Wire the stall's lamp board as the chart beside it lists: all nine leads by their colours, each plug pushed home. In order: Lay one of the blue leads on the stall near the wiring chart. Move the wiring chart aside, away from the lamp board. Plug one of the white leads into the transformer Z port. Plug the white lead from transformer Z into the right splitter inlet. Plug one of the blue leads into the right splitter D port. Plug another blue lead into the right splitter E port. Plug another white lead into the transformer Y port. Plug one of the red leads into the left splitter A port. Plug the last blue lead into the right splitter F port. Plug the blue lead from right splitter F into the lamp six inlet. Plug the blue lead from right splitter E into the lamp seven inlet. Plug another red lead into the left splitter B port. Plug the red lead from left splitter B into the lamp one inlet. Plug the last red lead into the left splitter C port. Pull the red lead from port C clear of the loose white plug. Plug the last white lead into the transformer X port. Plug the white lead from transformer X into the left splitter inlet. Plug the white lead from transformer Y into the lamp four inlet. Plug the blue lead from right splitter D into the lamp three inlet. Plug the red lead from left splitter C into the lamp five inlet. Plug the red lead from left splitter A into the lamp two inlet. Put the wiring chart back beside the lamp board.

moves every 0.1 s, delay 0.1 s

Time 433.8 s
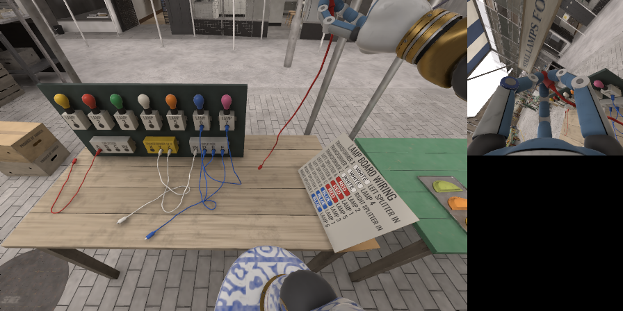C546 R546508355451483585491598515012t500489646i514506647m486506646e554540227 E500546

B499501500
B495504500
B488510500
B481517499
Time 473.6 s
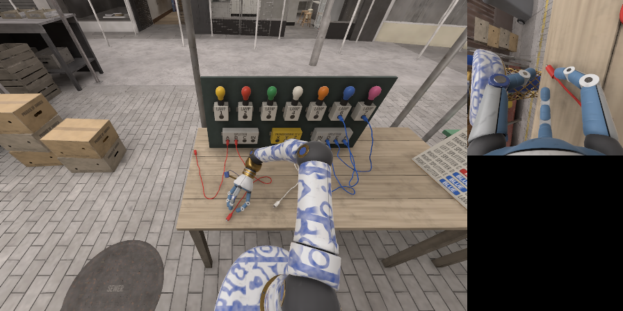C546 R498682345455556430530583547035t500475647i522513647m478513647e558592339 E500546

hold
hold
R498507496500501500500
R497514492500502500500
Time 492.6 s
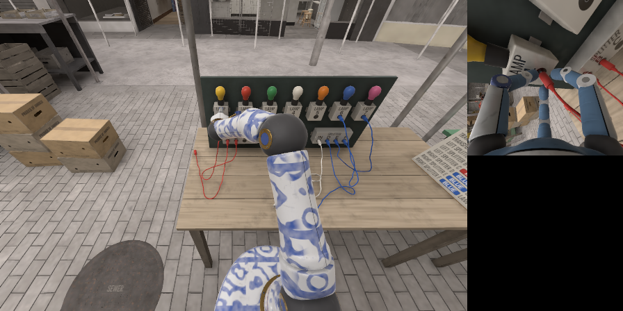C546 R486627436500537593500593463030t500477646i520510646m479510646e525560322 E500546

hold
Ri501501501
Rm500501500
hold
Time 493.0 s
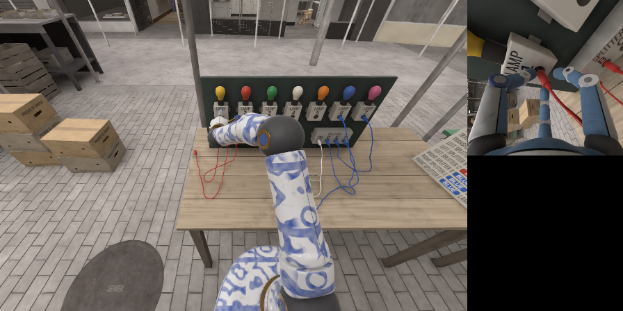C546 R486627436500534594500594466033t500476646i522512646m478512646e525561323 E500546

hold
hold
hold
Rt500501501i497499500m501499501
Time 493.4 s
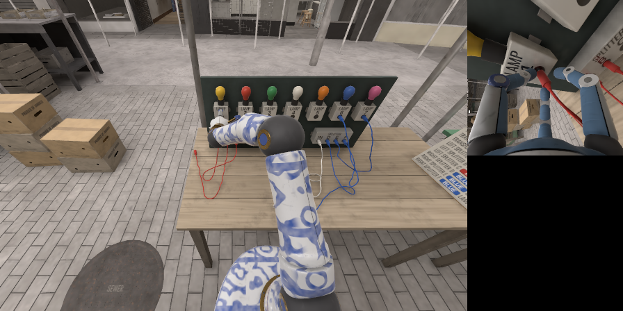C546 R486627436500534594500594466034t500476646i522512647m478512646e525561323 E500546

Rt500504501i495498500m504498501
Rm504498500
Rt500506500i495497500m505497500
Rt500506500i495497500m505497500
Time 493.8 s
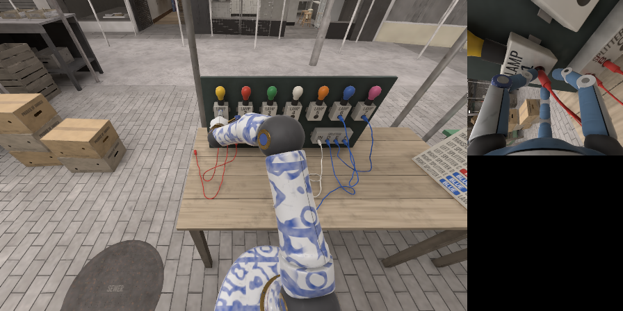C546 R486627436500534594500594466025t500480647i518510647m482510647e525561323 E500546

Rt500506500i495497500m505497500
Rt500501500i495497500m505497500
Rt500500499i495497499m505497499
Rt500503499i498499499m502499499
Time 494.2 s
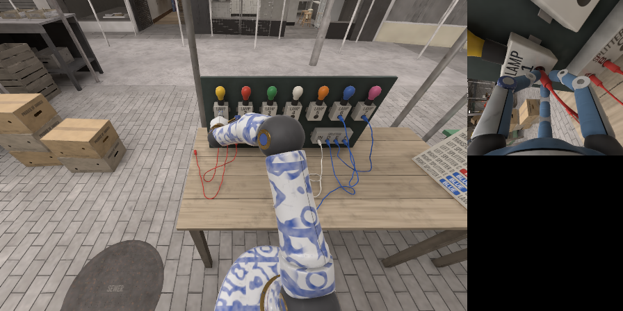C546 R486627436500534594500594466016t500483648i513508647m486508647e525561323 E500546

Rt500514494i487493492m513493492
Rt500524488i475486482m525486482
Rt500529481i467481471m533481471
Rt500528482i468482472m533481472
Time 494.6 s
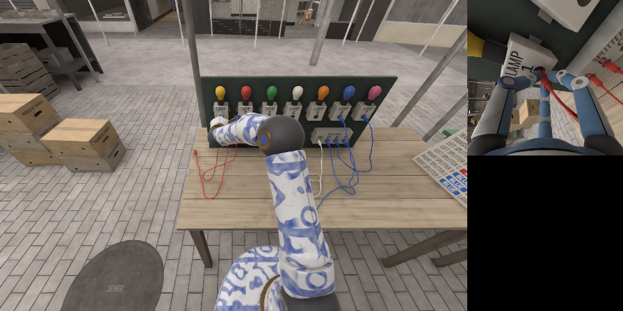C546 R486627436500533594500594467011t500486646i511506646m488507646e525561323 E500546

R500499500496500500500i468482473
R500497500492500500500
R499497504493500500500t500526483
R499499508
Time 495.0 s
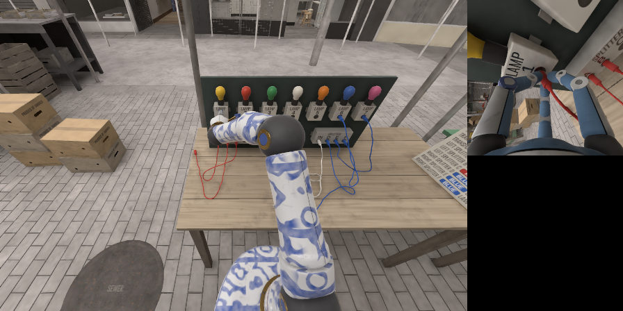C546 R486626437500540592500592460010t500487646i511507646m488507646e525560322 E500546

R500500511
R501501513
R501501512499499500500
R500501508498499500500
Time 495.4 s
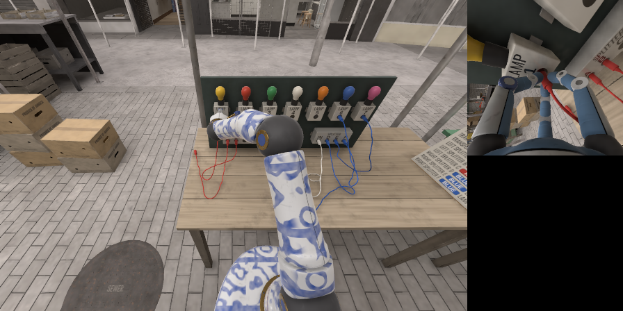C545 R486626439500541591500591459010t500488645i511507645m488508646e524561323 E500546

R500501504500500500500
R500502499
R500502498502500500500
hold
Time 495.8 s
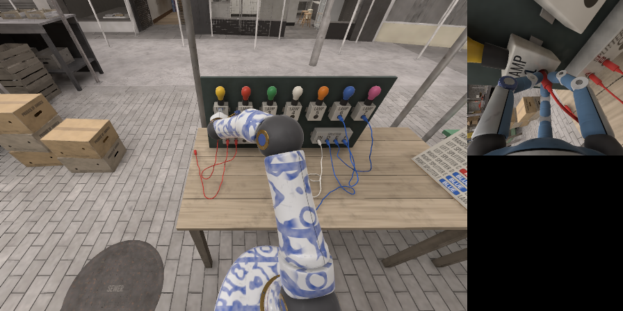C546 R486626438500541591500591459010t500487645i511506645m488507646e524560322 E500546

hold
hold
Rt500526483m532482473
Rt500514493i483490489m518490489
Rt500499500i499500500m501500500
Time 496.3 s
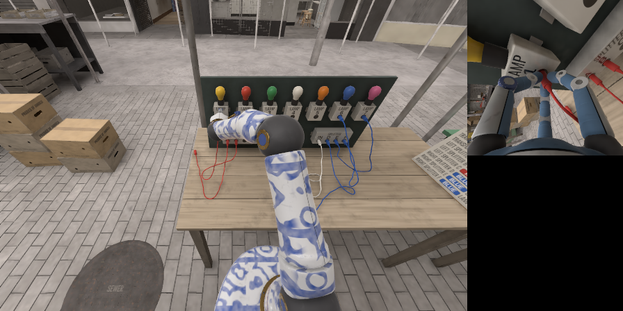C546 R486626438500540592500592460010t500487645i511506645m488507646e525560322 E500546

Ri501500500m499500500
Rt500499500i501501500m499501500
Rt500499499i501501499m499501499
R500500500t500499499i501502499m498501499
Rt500492500i508505500m492505500
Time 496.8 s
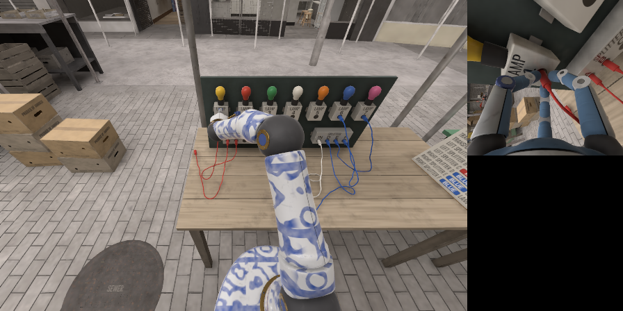C546 R486626438500540591500591460018t500483646i514508645m485508646e525560322 E500546

Rt500490501i508505501m493505501
Rt500492501
Rt500498500
R501498497t500498500
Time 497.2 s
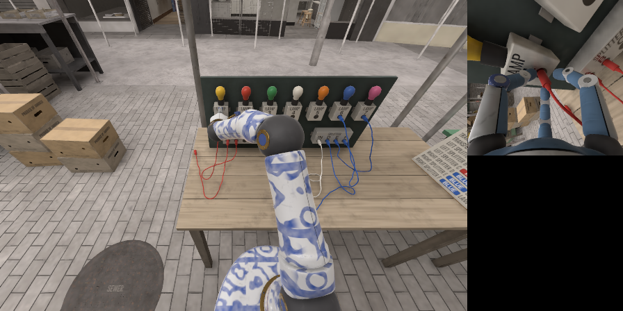C546 R486626438500540591500591460033t500476646i521512646m479512647e525560322 E500546

R500495492
R500490483i501501500m499500500
R500485472
R500480464
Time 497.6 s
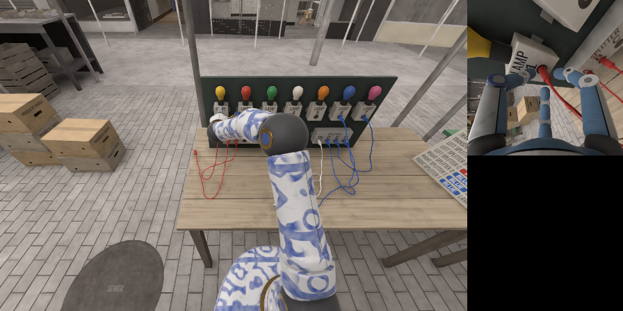C546 R486623431500540592500592460035t500474646i522513646m478512647e526555317 E500546

R500479461
R500484470
R500492485
hold
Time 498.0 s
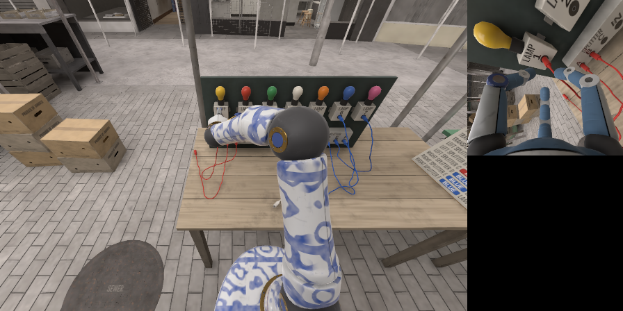C546 R486616419500540592500592460035t500474646i522513646m478512647e527547308 E500546

hold
hold
R501499500
R502495500500502501500
R504488500501504503500e504498498
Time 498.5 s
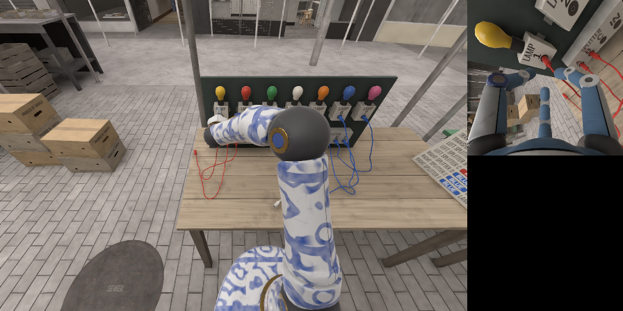C546 R486616419500540591500591460035t500474646i522513646m478512647e527547307 E500546

R507480500502507504500e509497498
R512472499502511505500e513496497
R515465495501514507500e516495495
R519461489499516508500e519494492
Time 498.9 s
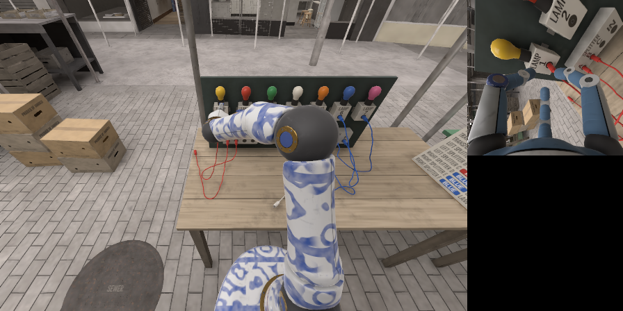C546 R490607418509539592489592462035t500474646i522513646m478512647e532545306 E500546

R522459483497517508500e520493490
R523459475494518508500e521492488
R521460467491517508500e520492486
R518463458488515508500e520492483
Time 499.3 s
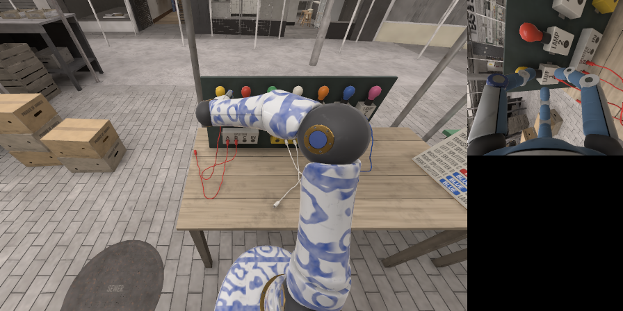C546 R500589408527548584467586462036t500474646i522513646m478512647e541542300 E500546

R514465450485512507500e518492482
R509468443482509506500e516492481
R504472439480505505500e513493482
R500475438480502504500e510494483
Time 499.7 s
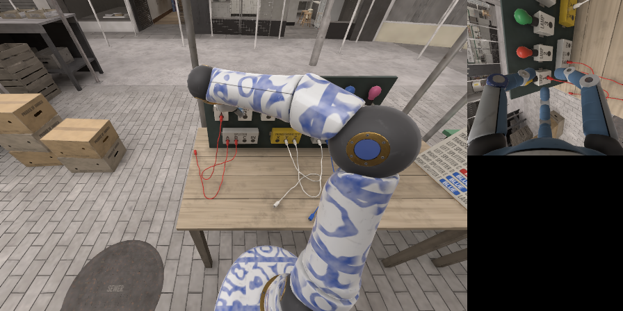C546 R504578388531565569455574451036t500474646i522513646m478512647e548538291 E500546

R497478440481499502500e507495484
R495481444482497501500
R495485451485496501500
R496489460488496500500
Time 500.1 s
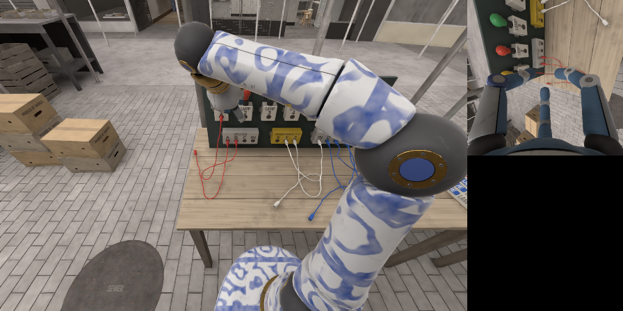C546 R502570363527581552454558433036t500474646i522513646m478512647e551536285 E500546

R498492472491497500500e499498493
R498495484494498500500
hold
R500500499
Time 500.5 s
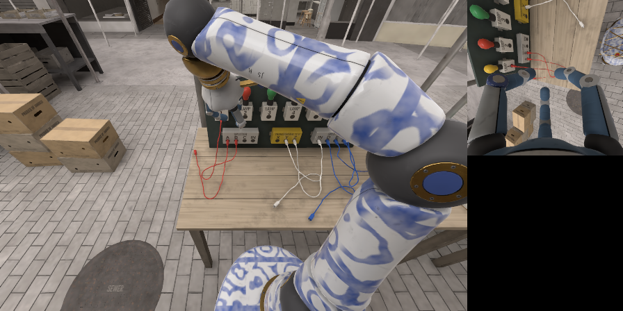C546 R501567353524586544457550425036t500474646i522513646m478512647e551535283 E500546

hold
hold
hold
B500502500
B500506500
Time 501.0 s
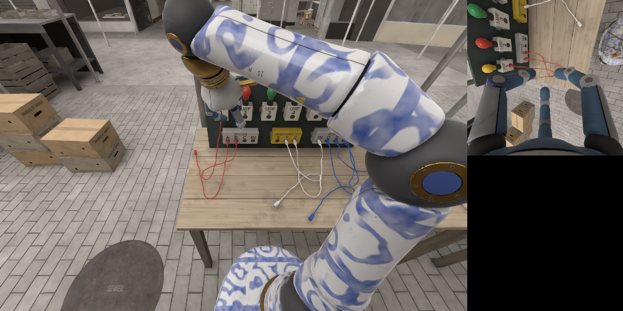C546 R501567353524587544457550425036t500474646i522513646m478512647e551535283 E500546

B500510500
B500513500
B500517500
B500521500
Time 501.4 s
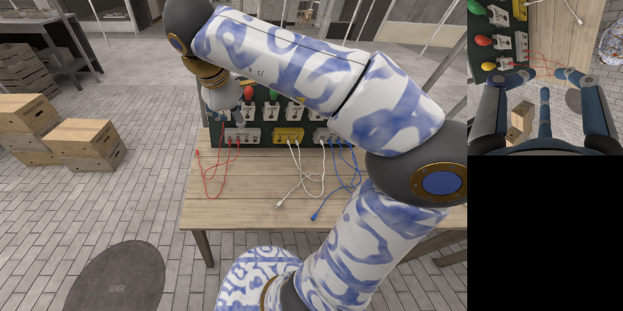C546 R501567353524587544457550425036t500474646i522513646m478512647e551535283 E500546

B500524500
B500527500
B500531500
B500534500
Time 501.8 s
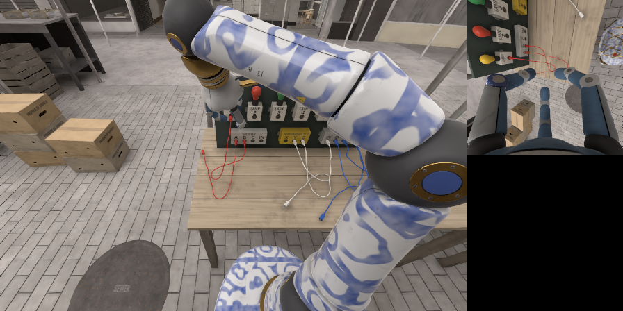C546 R501567353524587544457550425036t500474646i522513646m478512647e549535283 E500546

B500537499
B500540499
B500543500
B500546500
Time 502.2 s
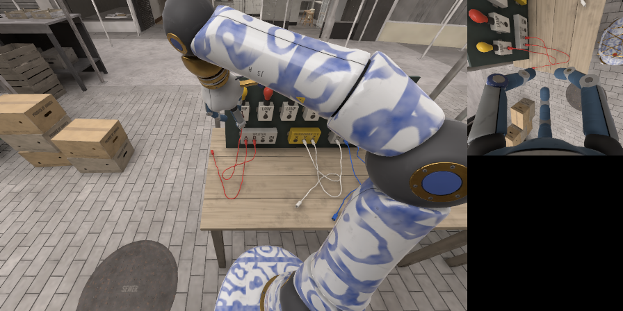C546 R501567353524587544457550425036t500474646i522513646m478512647e551535283 E500546

B500548500
B500550500
B501551500
B501553499
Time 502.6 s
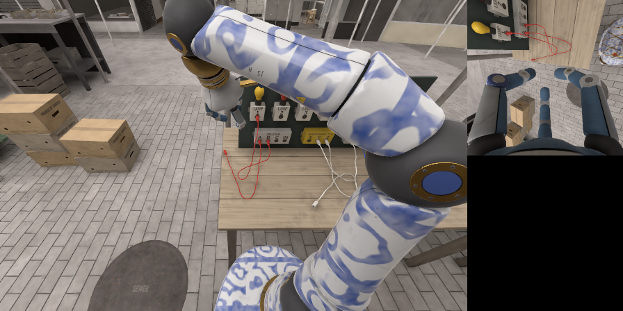C546 R501567353524587544457550425036t500474646i522513646m478512647e548535283 E500546

R500500500 B500554500
B500555500
B500556500
B500557499
